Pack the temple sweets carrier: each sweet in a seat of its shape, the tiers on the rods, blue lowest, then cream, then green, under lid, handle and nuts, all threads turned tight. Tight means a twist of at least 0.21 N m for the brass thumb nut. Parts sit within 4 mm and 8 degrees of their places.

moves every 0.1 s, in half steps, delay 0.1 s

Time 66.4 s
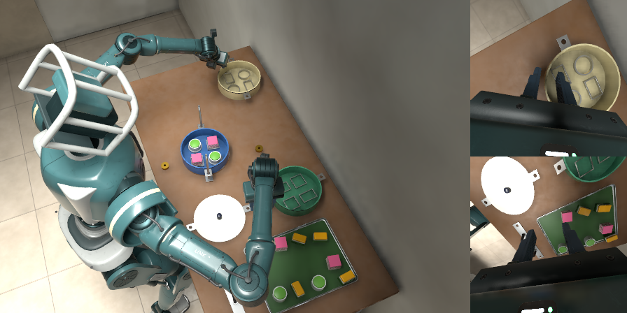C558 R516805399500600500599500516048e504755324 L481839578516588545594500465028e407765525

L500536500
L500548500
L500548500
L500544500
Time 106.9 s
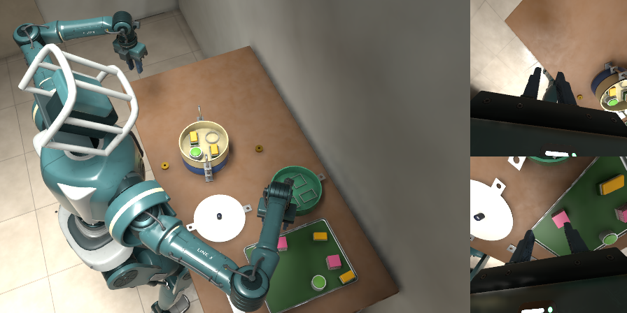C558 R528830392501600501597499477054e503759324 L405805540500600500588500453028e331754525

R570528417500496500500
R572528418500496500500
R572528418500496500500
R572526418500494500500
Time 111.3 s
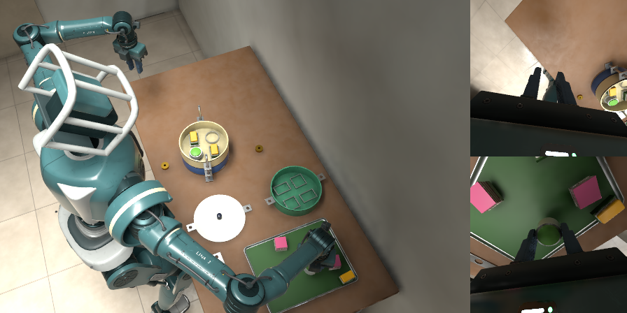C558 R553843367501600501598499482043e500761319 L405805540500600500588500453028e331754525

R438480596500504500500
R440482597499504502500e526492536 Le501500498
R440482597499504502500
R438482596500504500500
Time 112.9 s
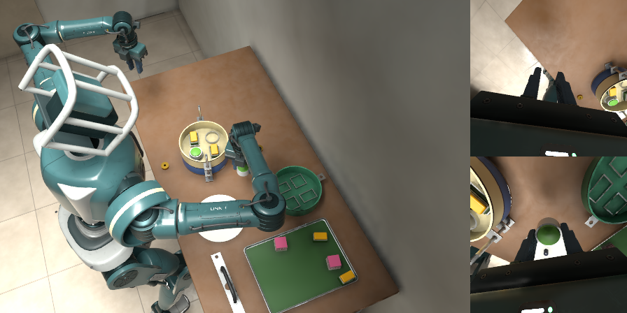C558 R501827447501600501595500470043e517758375 L405805540500600500588500453028e331754525

R438482596500504500500
R439484595502504501500
R439488595502504501500
R443500592500504500500
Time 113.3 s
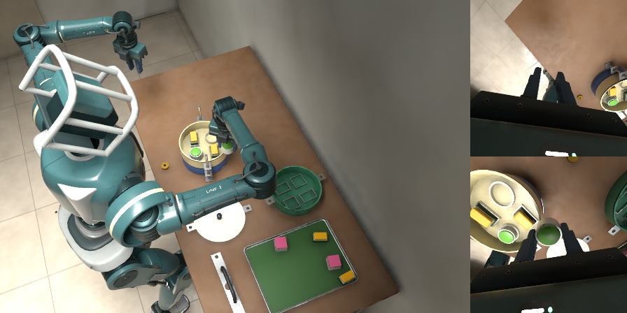C558 R488824467500600500594500467043e511757397 L405805540500600500588500453028e331754525

R447516585500504500500
R457540570
R469558551503502499500
R483560527
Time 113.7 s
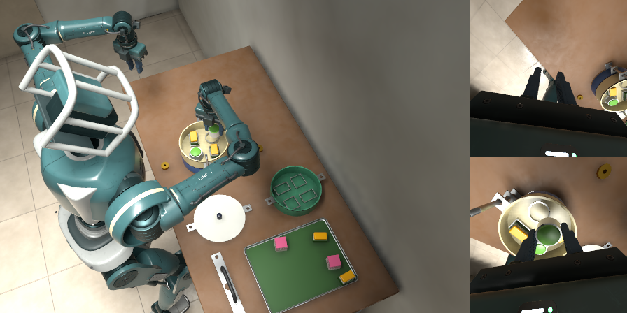C558 R476827485500600500594500465043e501760415 L405805540500600500588500453028e331754525

R494548512
R499528502
hold
hold
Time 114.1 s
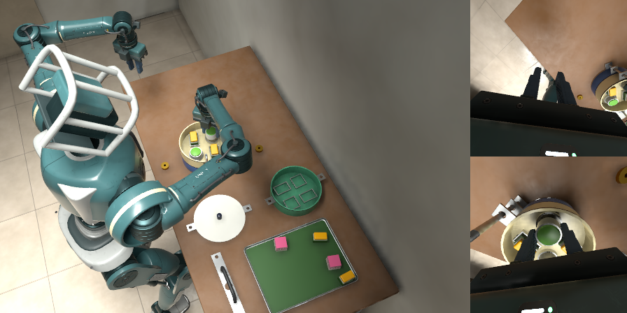C558 R474837489500600500593500464043e497766419 L405805540500600500588500453028e331754525

hold
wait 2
R502498501
hold
hold
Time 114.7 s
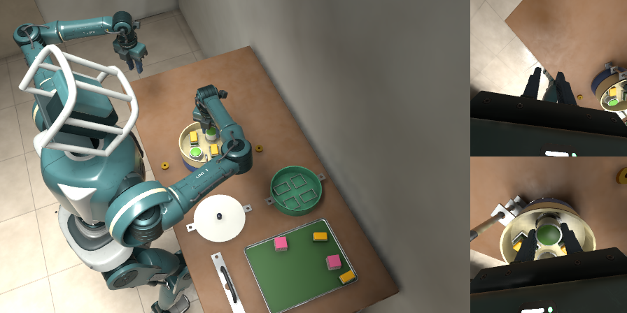C558 R474837489501600501593500464043e497766419 L405805540500600500588500453028e331754525

hold
R500502500
R500508500500502500500
R500512500
R500512500
R500510500
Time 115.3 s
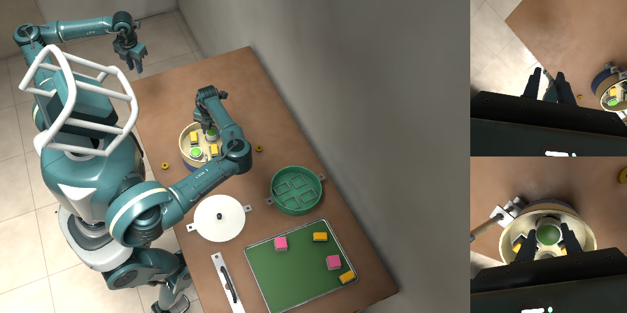C558 R474838489501600501593500463043e497767419 L405805540500600500588500453028e331754525

R500510500
R500508500
R500508500
R500506500
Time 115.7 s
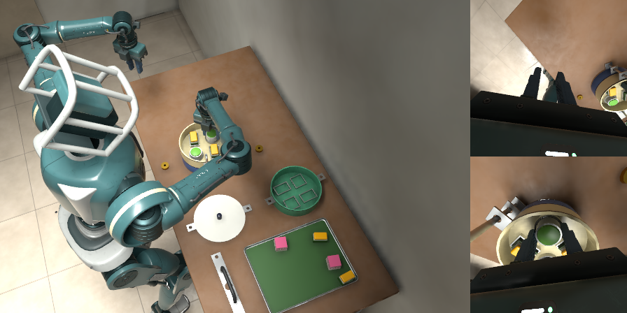C558 R474840489500600501593500463043e497768419 L405805540500600500588500453028e331754525

R500504500
hold
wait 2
R500500500500500500511
hold
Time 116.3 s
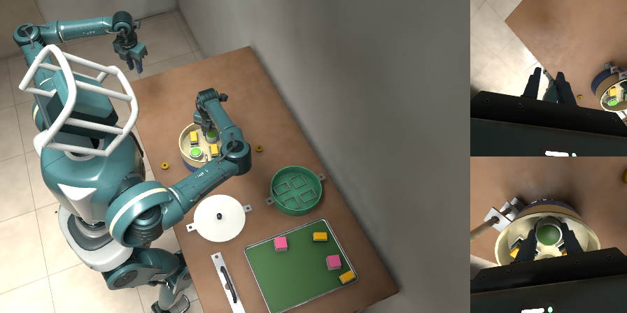C558 R474841489500600501593500463043e497768419 L405805540500600500588500453028e331754525

hold
hold
hold
hold
R501480498
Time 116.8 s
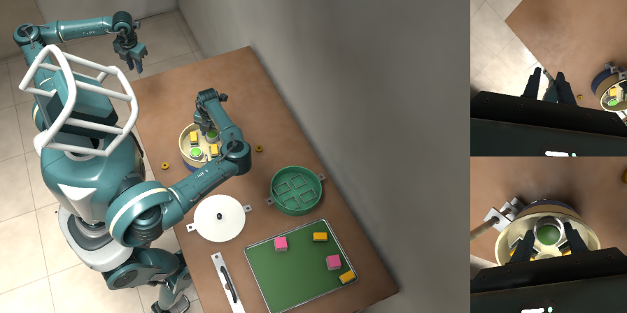C558 R474841489500600501593500463054e497768419 L405805540500600500588500453028e331754525

R505458496
R518434487500504500500
R532424474499506502500
R554436458499510502500
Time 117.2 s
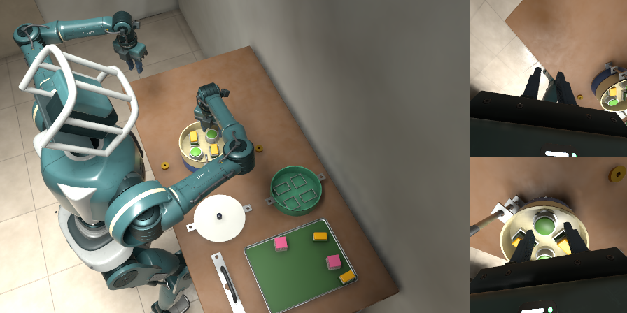C558 R476831487501600501592500462054e499764417 L405805540500600500588500453028e331754525

R570460444500514500500
R582488434498516499500
R584506431498516499500
R585516429499518502500e535498424
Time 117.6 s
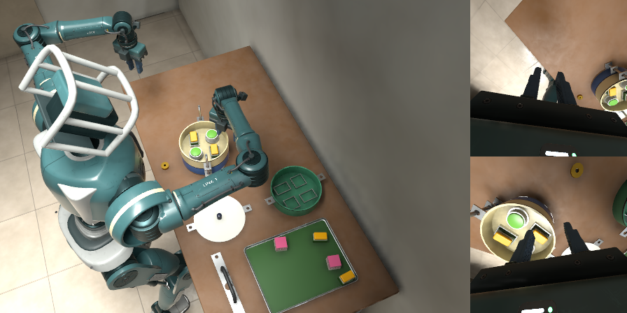C558 R491824475501600501588500453054e508759405 L405805540500600500588500453028e331754525

R585520429499518502500
R586520430500516500500
R586522430498516499500
R586522430498518499500
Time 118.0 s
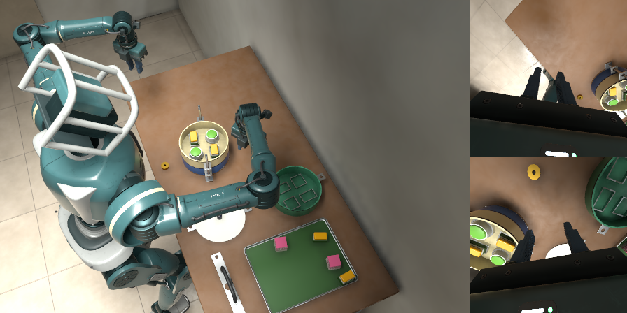C558 R509828461500600501582500442054e514759389 L405805540500600500588500453028e331753525

R585520432500518500500
R584520431500516500500
R584520431500516500500
R585520432500518500500
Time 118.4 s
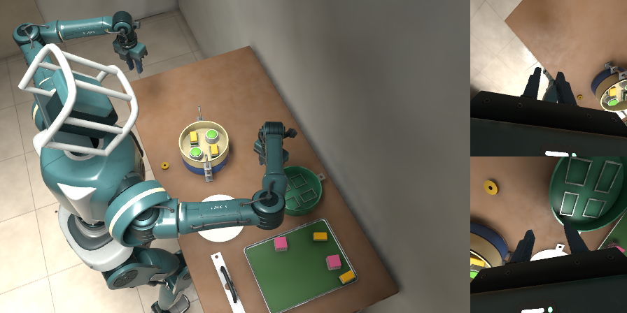C558 R527832446500600500574500433054e517761375 L405805540500600500588500453028e331753525

R585520432500518500500
R585520432500518500500
R584520431498516499500
R583518433499516497500
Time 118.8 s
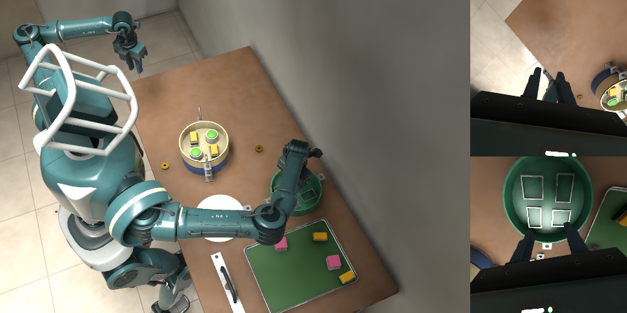C558 R545837432499600501564501424054e517763365 L405805540500600500588500453028e331753525

R578518437501516498500e500504487
R560516450500512500500
R540510467500508500500
R519504485
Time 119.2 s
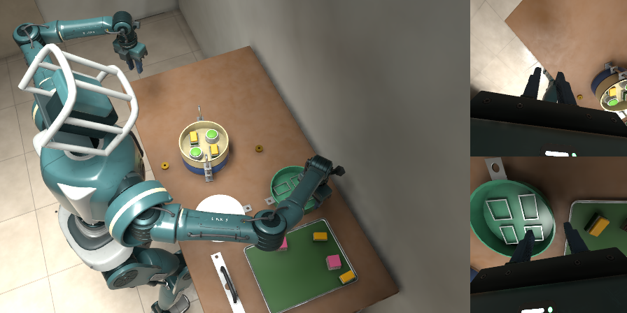C558 R560840420500600501557501418054e517765362 L405805540500600500588500453028e331753525

hold
hold
hold
hold
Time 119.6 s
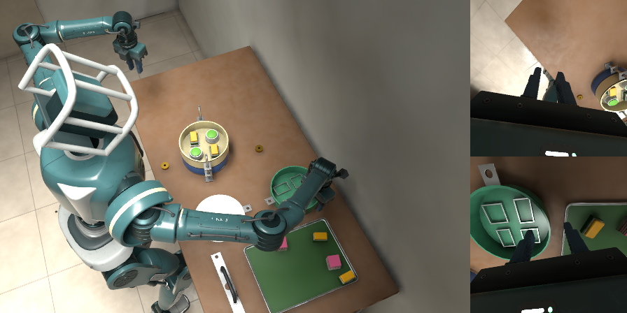C558 R561840419500600501556501417054e517765362 L405805540500600500588500453028e331753525

R500508500500500500474
R500518500
R500528500
R500532500
R500538500
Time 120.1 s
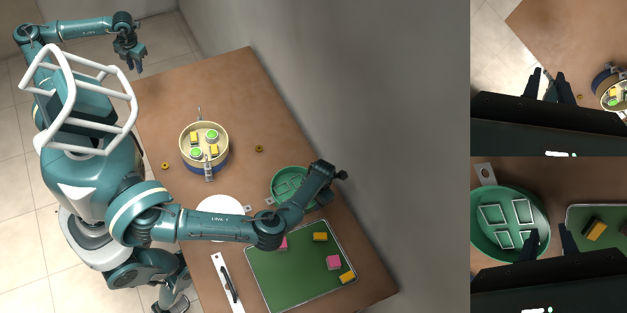C558 R561844419500600501556501417032e516767363 L405805540500600500588500453028e331753525

R499540502
R500540500
R500532500
R500520500
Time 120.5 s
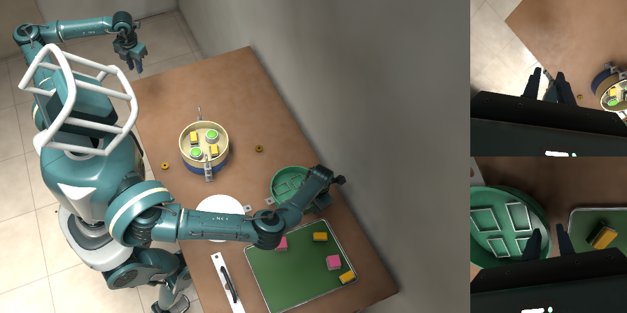C558 R561852419500600501556501417028e516771365 L405805540500600500588500453028e331753525

hold
hold
hold
R500500500498500499472
hold
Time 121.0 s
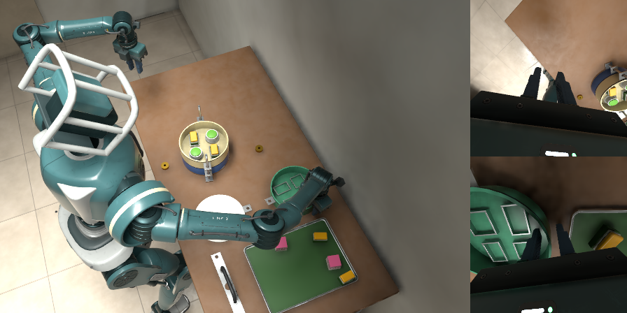C558 R561854419500600501556501417028e516772366 L405805540500600500588500453028e331753525

R500500500500500500500
hold
hold
hold
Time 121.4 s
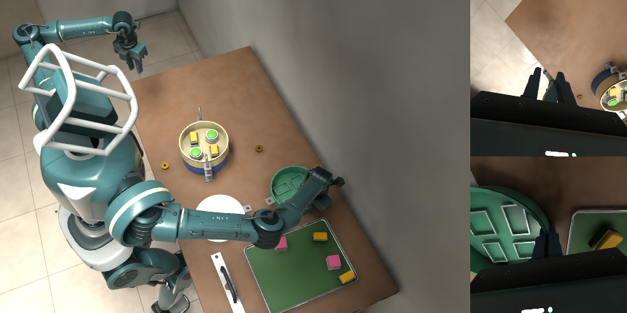C558 R561854419500600500556500417002e516772366 L405805540500600500588500453028e331753525

hold
hold
R498478499
R497454501
R494422508503498499500
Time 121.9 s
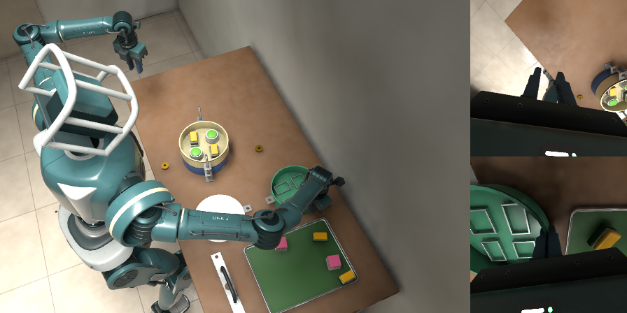C558 R561852419500600499556499417002e516771365 L405805540500600500588500453028e331753525

R485404515502494501500
R475398525502486501500
R462406539502480501500
R446418551502474501500
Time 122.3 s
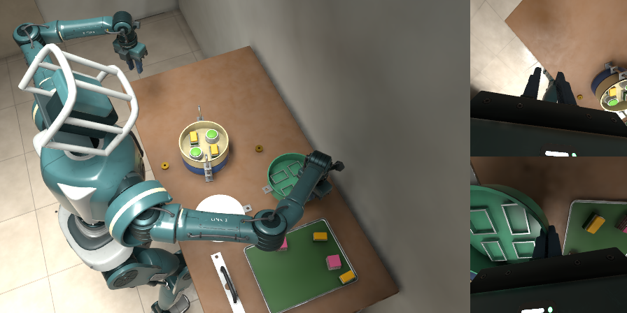C558 R557833423501600500562499421002e517763361 L405805540500600500588500453028e331753525

R434430561501470503500
R426446568501464503500e501474528
R422456572502462501500e501472537
R419462573502460501500
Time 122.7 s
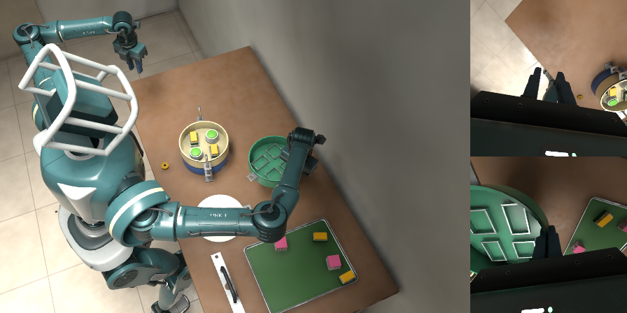C558 R543820435501600500578499438002e517757364 L405805540500600500588500453028e331753525

R418462575501460503500
R420462575501460503500
R420462575502460501500
R421462574502462501500
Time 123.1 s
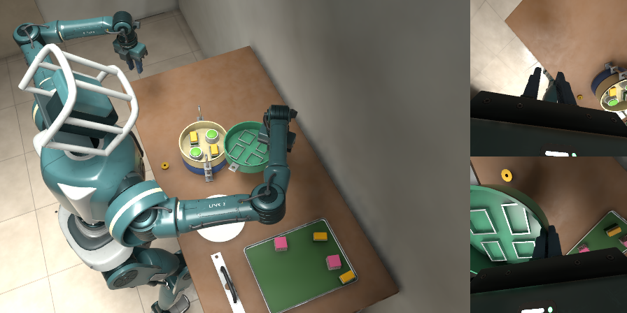C558 R526812451501600500593499463002e516752375 L405805540500600500588500453028e331753525

R419462573499462502500
R419462573499460502500
R421464574501460503500
R421468574501462503500
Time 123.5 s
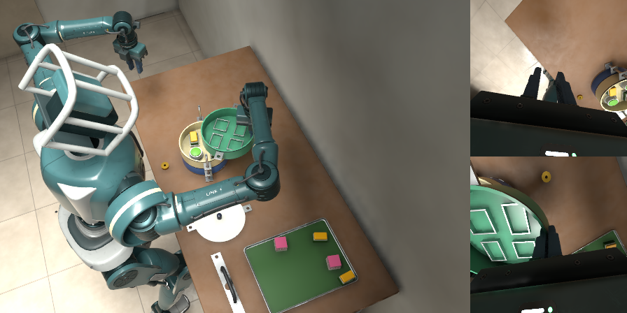C558 R510805466502600499600498491002e513749389 L405805540500600500588500453028e331753525

R422478572502462501500
R427500566502464501500
R437526560501468503500
R453554543499478502500
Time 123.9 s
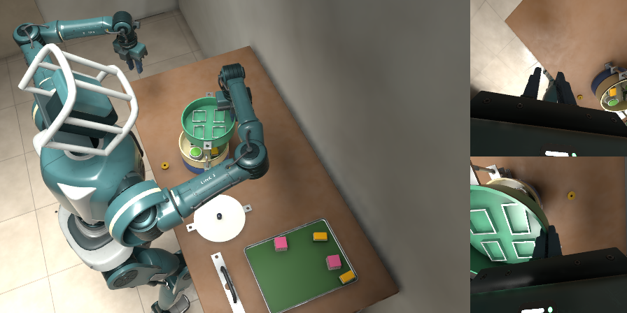C558 R494802480501600500598498518002e507748404 L405805540500600500588500453028e331753525

R470570527499486502500
R485566512502492501500
R494548503
R497524501
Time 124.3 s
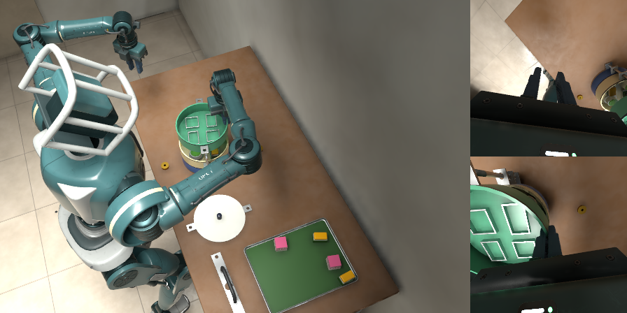C558 R488816485502600501596498528002e503754412 L405805540500600500588500453028e331753525

hold
R500500500498500504500
hold
hold
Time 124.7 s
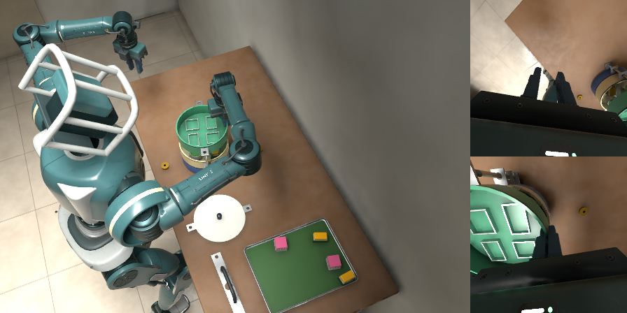C558 R488818486501600500596499528002e503756412 L405805540500600500588500453028e331753525

hold
R498500499499498502500
R498502499499496502500
R498506499500496504500
R500508500500496504500
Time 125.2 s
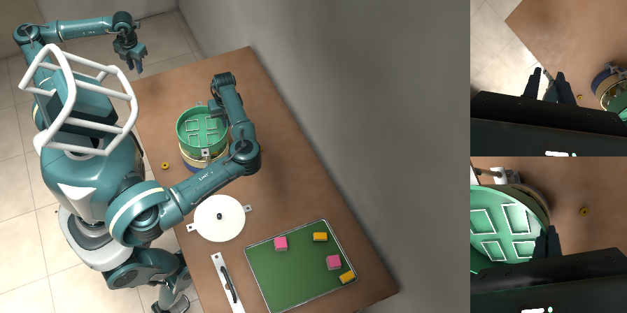C558 R488819486501600500596499529002e503756412 L405805540500600500588500453028e331753525

R500510500499498502500
R500510500
R498510499
R500508500
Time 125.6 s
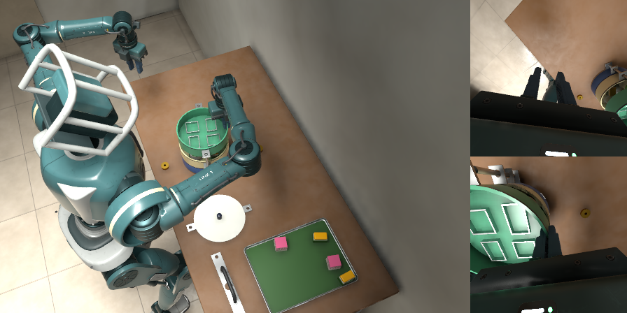C558 R488821486500600500595500531002e503758412 L405805540500600500588500453028e331753525

hold
R500500500
hold
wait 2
R498516499
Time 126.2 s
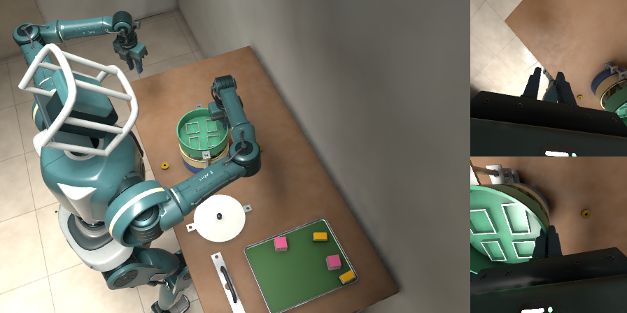C558 R488822486500600500595500531002e503759412 L405805540500600500588500453028e331753525

R498534499
R498536499
R500524500
R500512500
